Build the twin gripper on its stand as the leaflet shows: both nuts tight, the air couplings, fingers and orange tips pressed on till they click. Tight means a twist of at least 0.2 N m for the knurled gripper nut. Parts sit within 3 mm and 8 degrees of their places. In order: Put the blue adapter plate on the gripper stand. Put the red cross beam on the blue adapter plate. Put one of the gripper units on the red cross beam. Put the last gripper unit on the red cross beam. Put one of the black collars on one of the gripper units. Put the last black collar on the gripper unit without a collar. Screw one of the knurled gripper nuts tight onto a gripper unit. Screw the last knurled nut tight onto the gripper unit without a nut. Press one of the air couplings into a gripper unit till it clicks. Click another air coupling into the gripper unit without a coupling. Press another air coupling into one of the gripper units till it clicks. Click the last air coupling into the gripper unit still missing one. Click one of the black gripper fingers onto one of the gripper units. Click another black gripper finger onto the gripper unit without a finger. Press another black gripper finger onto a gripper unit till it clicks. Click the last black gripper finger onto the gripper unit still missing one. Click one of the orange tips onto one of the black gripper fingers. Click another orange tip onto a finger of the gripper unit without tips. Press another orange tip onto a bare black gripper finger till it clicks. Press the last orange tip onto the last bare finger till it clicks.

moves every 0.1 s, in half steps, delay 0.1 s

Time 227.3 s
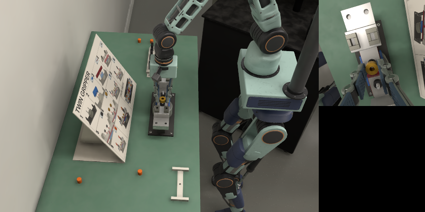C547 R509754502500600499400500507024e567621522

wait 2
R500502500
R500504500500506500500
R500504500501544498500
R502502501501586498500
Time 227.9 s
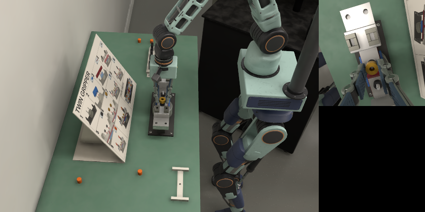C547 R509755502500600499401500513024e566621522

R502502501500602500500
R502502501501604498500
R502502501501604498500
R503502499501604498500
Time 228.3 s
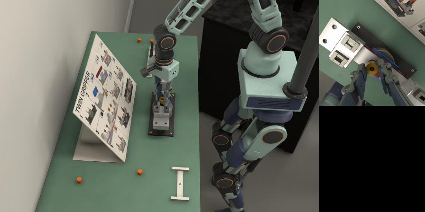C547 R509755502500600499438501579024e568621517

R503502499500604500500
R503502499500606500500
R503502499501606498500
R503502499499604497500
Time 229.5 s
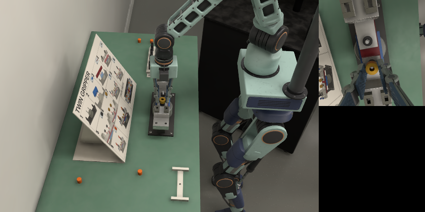C547 R509755502500600499598500482024e572623502

R501500498501604498500
R501500498500596500500
R501500498500560500500
R501500498500520500500
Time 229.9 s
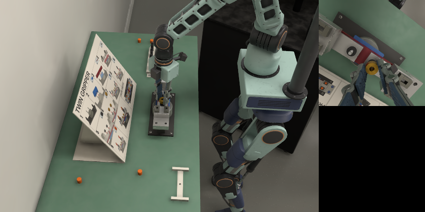C547 R509755502500600500561500421024e573625496

hold
hold
R501500498500492500510
R501500498500478500508
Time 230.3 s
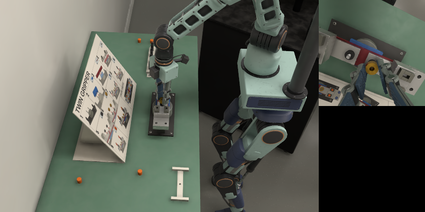C547 R509755502500600500558500419024e573625496

R501500498500444500500
R500500500500412500500
R499500502500398500500
R499500502500396500500
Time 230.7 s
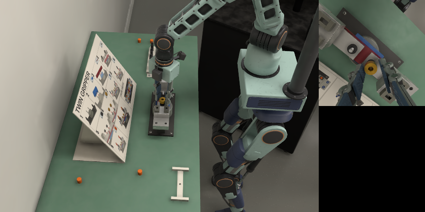C547 R509755502500600500590500456032e572624501

R500500500498396499500
R500500500498396499500e493496521
R498500499500396500500
R499500497500396500500
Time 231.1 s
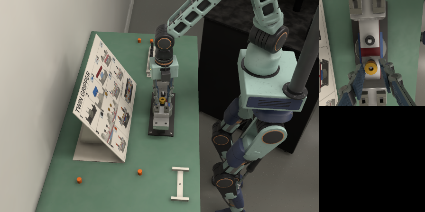C547 R509755502501600499594500534032e570622506

R499498502500396500500
R499500502500398500500
R500500500500396500500
R500500500500396500500
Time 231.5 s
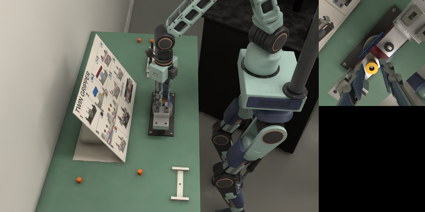C547 R509755502500600500541500591032e569622512

R500500500498396499500
R500500500498398499500
R500500500500396500500
R500500500500396500500
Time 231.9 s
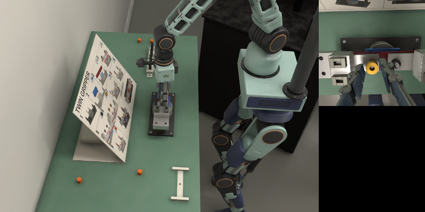C547 R509755502501600500464501593032e567621517

R500500500500396500500
R500500500499396502500
R500500500500396500500
R500500500500398500500
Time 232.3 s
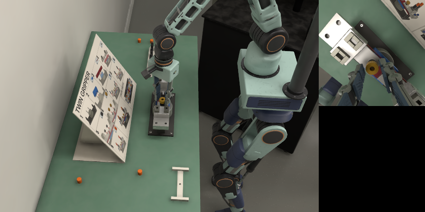C547 R509755502500600500408500539032e566621521

R500500500500396500500
R502500501500396500500e496500514
R500500500500396500500
R500500500500396500500
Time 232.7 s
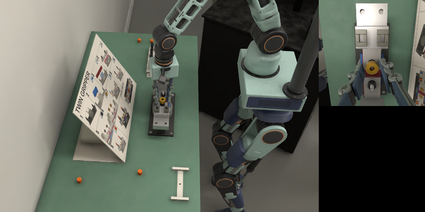C547 R509755502500600500408500462032e565621525

R499500502500396500500
R500500500500396500500
R498500499500396500500
R500500500500406500500
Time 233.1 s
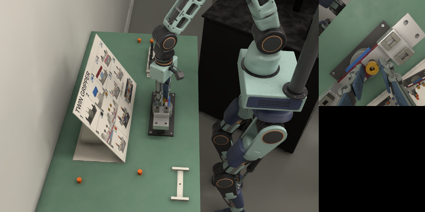C547 R509755502500600500464500407032e563622530

R500500500498442499500
R500500500498480499500
R500500500
R501500498500500500486
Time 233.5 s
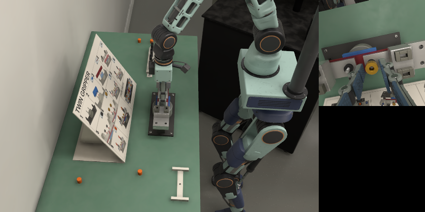C547 R509755502500600499500499400032e563622532

R500500500
hold
hold
hold
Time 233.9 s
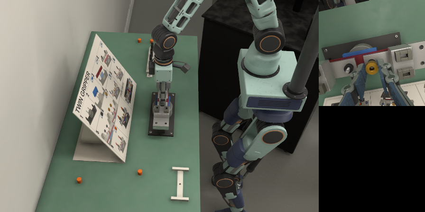C547 R509755502500600499500499400024e563622532

hold
R501500498500508500492
R501500498500546500500
R501500498500584500500
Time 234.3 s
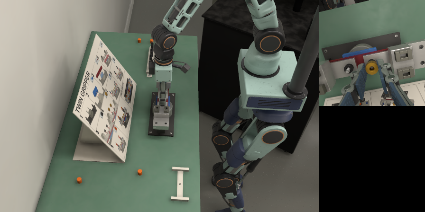C547 R509755502500600499492499400024e563622531

R501500498500602500500
R501500498500604500500
R501500498500606500500
R501500498500606500500
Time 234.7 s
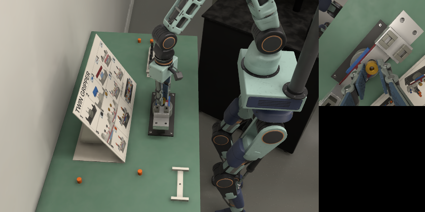C547 R509755502500600499432500426024e564621528

R501500498500606500500e508500473
R501500498501606498500
R501500498501606498500
R501500498500606500500
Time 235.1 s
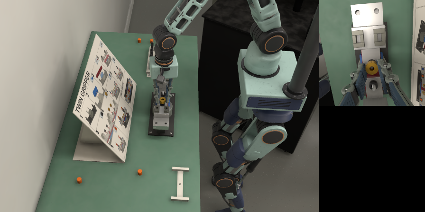C547 R509755502500600500400500498024e566621523

R502500501500604500500
R502500501498606499500
R503500499500606500500
R503500499500606500500
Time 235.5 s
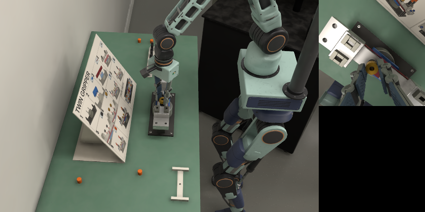C547 R509755502500600499437501578024e568621518

R503500499501606498500
R503500499501606498500
R503500499500606500500e508502473
R503500499500604500500
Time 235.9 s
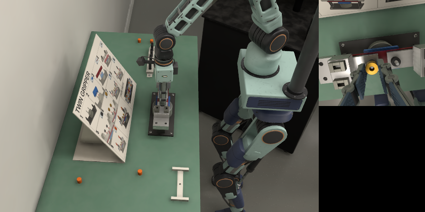C547 R509755502500600500513500599024e569621513

R503500499500606500500
R501500498498604499500
R500500500498606499500
R503500499500604500500
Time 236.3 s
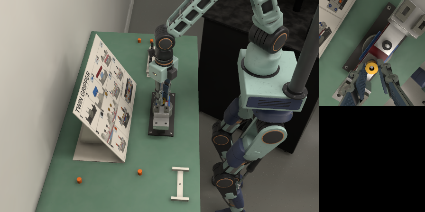C547 R509755502500600499581500559024e570622508

R503500499501606498500
R503500499501606498500
R503500499500604500500
R503500499500606500500e510510463
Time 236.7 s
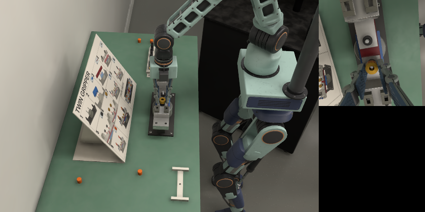C547 R509755502500600499598500483024e572623502

R503500499501606498500
R503498499501598498500
R503498499501560498500
hold
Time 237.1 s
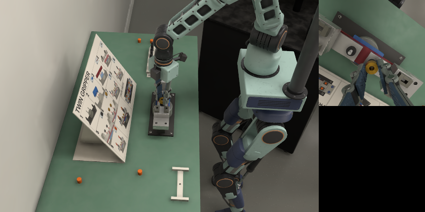C547 R509755502500600499561500421024e573626495

hold
hold
R503500499500492500510
R503500499500478500509
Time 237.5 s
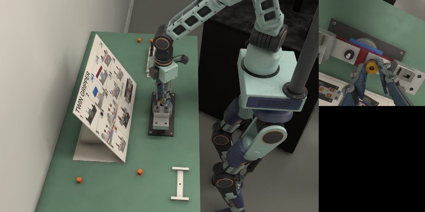C547 R509755502500600500558500419024e573626495

R502500501500444500500
R499502502500412500500
R499500502500398500500
R500500500500394500500
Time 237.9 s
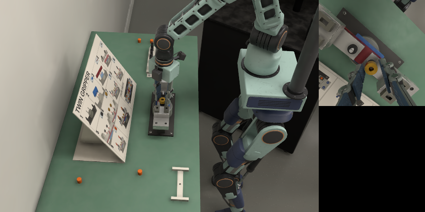C547 R509755502500600500585500447033e572624499

R500500500500396500500
R500500500500398500500
R500500500500396500500
R500498500498396499500
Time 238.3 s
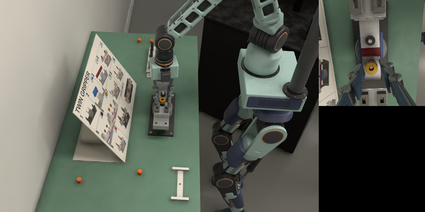C547 R509755502500600500597500525033e571623506

R500498500498396499500
R500500500500396500500
R500500500500396500500
R498500499500396500500
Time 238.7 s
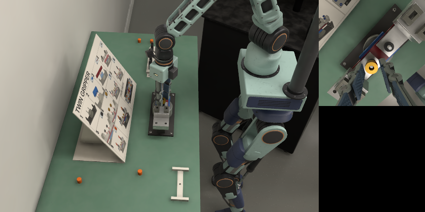C547 R509755502500600499541500591033e569621513

R498500499500396500500
R500500500500396500500
R500500500500398500500e498500514
R500500500500396500500
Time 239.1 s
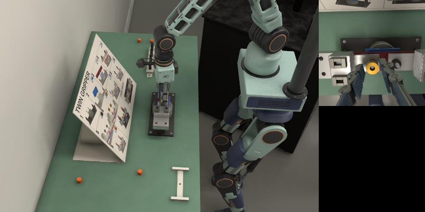C547 R509755502500600500464500593033e567621517

R500500500500396500500
R500500500500396500500
R500500500500396500500
R500500500498396499500
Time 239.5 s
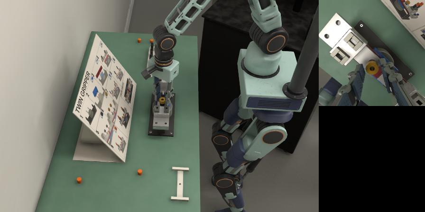C547 R509755502500600500408500539033e566621521

R502500501498398499500
R500500500500398500500
R500500500500396500500
R500500500500396500500
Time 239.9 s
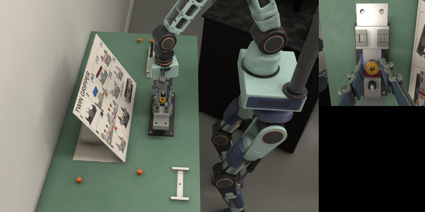C547 R509755502501600500408500461033e565621526

R500500500499396502500
R500500500499398502500
R499500502500396500500e493502516
R500500500500402500500
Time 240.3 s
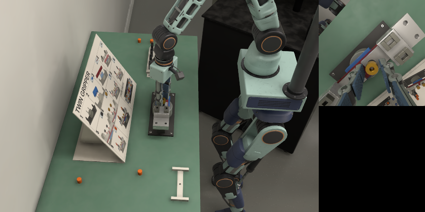C547 R509755502500600500463500407033e563622530

R501500498500440500500
hold
hold
R499500502500500500485
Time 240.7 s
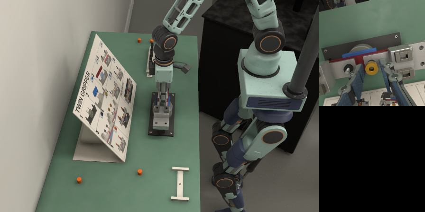C547 R509755502500600500499500400033e563622532

hold
R500500500
hold
hold
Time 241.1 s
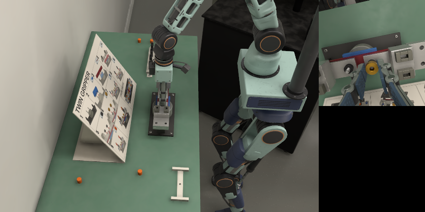C547 R509755502500600500500500400024e563622532

R500500500500502500492
R500500500500508500500
R500500500500544500500
R500500500500584500500
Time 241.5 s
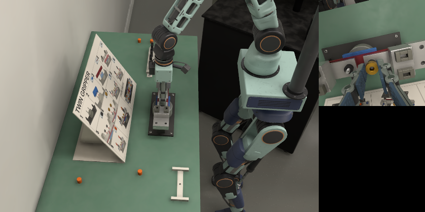C547 R509755502500600500492500400024e563622531

R500500500500602500500
R500500500500606500500
R500500500500606500500
R500500500500604500500
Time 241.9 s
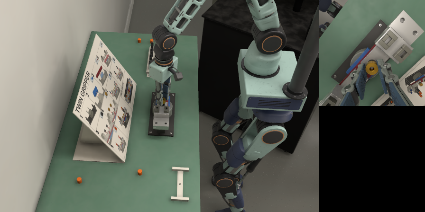C547 R509755502500600500425500434024e565621527

R500500500500606500500
R500500500500604500500
R500500500500604500500
R502500501500606500500
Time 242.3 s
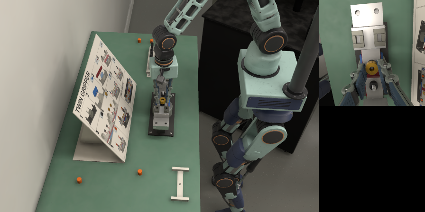C547 R509755502500600500400500508024e566621522

R502500501500606500500
R502500501501604498500e507500475
R502500501501604498500
R503500499500606500500
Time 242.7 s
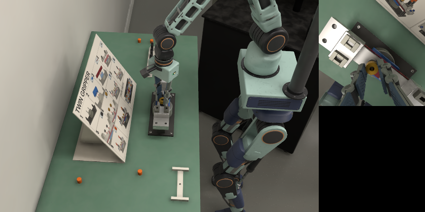C547 R509755502500600500437500578024e567621517

R503500499500606500500
R503500499500604500500
R503500499499606497500
R503500499499606497500
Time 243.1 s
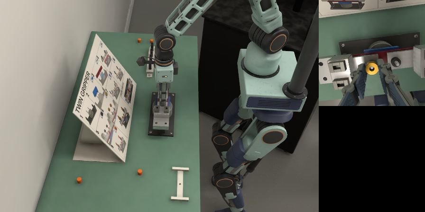C547 R509755502500600500513500599024e568621513

R503500499500604500500
R503500499500606500500
R503500499500606500500e509506469
R503500499501604498500
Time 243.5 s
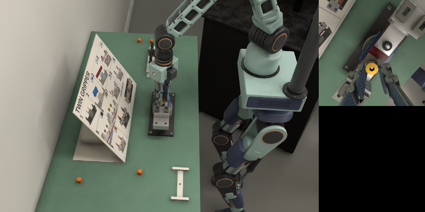C547 R509755502500600499581500559024e570622508

R503500499501604498500
R503500499501606498500
R503500499500606500500
R503500499500604500500
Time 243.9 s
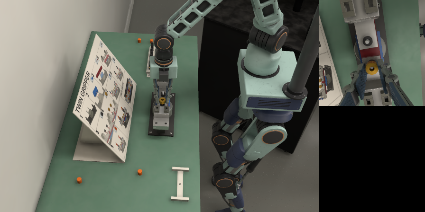C547 R509755502500600499598500482024e572624502

R503500499501604498500
R501500498501598498500
R501498498501560498500
R501498498500520500500
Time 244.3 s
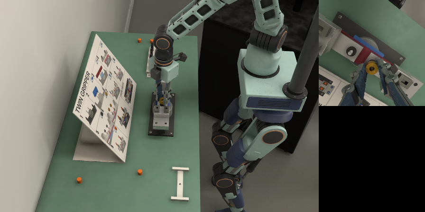C547 R509755502500600499561499421024e573626496

hold
R501498498500500500500
hold
hold
R501500498500490500510
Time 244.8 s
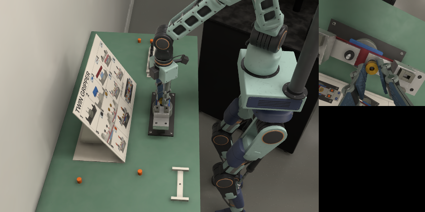C547 R509755502500600499558499418024e573626496

R501500498500478500509
R501502498500444500500
R500502500500412500500
R499500502500398500500
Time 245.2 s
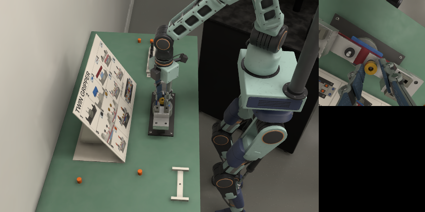C547 R509755502500600500580499439033e572625499

R499498502500396500500
R500498500500396500500
R500500500500396500500
R500500500498396499500
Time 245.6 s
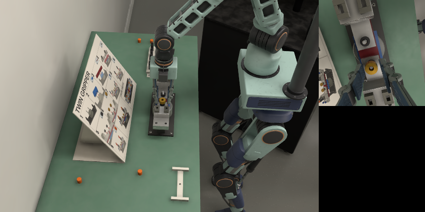C547 R509755502500600500599500515033e570623506

R500500500498398499500
R500500500500396500500
R500500500500396500500
R500500500500396500500e494498517
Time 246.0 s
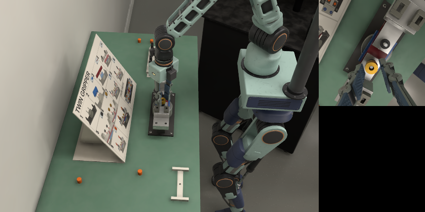C547 R509755502500600500558500581033e569622512

R499500502500398500500
R500500500500396500500
R498500499498396499500
R500500500498396499500
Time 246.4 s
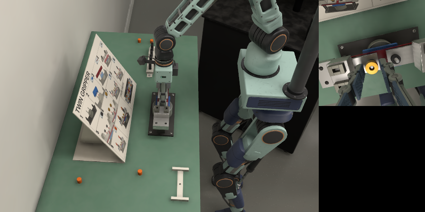C547 R509755502500600500482500598033e567621516

R500500500500396500500
R500500500500396500500
R500500500500396500500
R500500500500398500500
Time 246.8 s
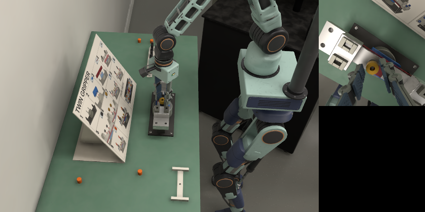C547 R509755502501600500417501556033e566621521

R500500500499398502500
R500500500500396500500
R500500500500398500500e496500514
R500500500500396500500
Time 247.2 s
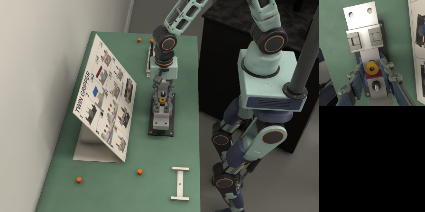C547 R509755502500600500402500480033e565621525

R500500500500396500500
R499500502500396500500
R500500500500396500500
R500500500500396500500
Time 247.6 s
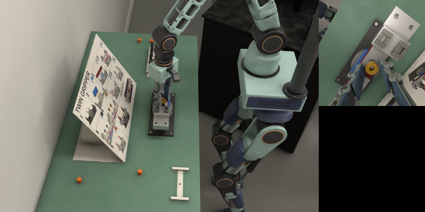C547 R509755502500600500446500416033e563622529

R500500500500404500500
R500500500498440499500
hold
hold
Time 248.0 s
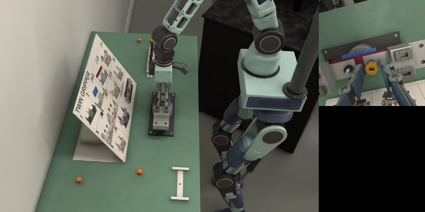C547 R509755502501600499499499400033e562622533

R500500500500500500485
hold
hold
hold
